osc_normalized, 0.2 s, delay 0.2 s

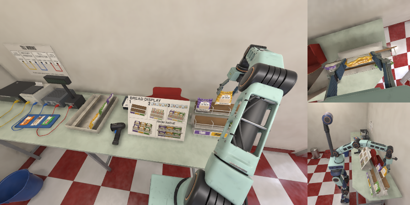R 630 -301 264, 7 0 -100, -2 -100 0, 88. Base. Camera 1 145 726, 71 8 -70, 12 -99 0

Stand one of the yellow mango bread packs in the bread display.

[-0.030, 0.008, -0.122, 0.000, 0.000, 0.000, -0.26, 0.000, 0.000, 0.000]
